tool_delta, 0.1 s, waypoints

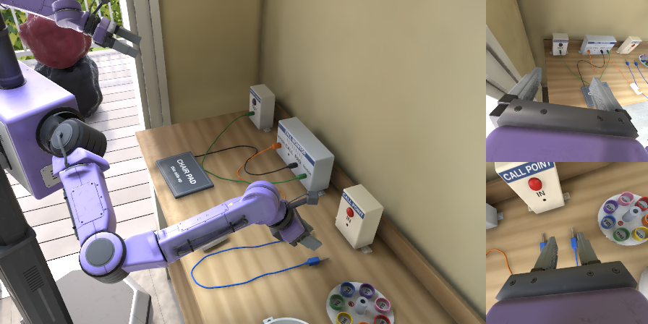R 185 758 670, 64 74 20, 29 0 -96, 40. L -332 511 1241, 86 50 10, 11 0 -99, 94. Camera 852, 1 62 79, 100 -2 0

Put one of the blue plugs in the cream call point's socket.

R494516502500500500500 L500500500
